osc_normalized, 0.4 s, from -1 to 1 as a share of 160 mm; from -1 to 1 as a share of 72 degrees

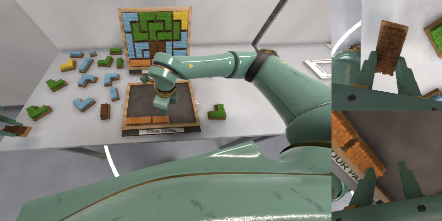R 382 -68 60, 0 1 -100, 85 -53 0, 36. L 420 509 78, 0 0 -100, 96 -27 0, 29. Base. Head -14 61. Camera 150 -15 477, 47 -11 -88, -24 -97 0

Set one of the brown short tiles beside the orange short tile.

[0.260, -0.382, 0.001, -0.004, -0.003, -0.485, 0.35, -0.024, -0.651, 0.000, 0.001, 0.004, -0.208, 1.00, 0.000, 0.000, 0.000, 0.000, 0.000]
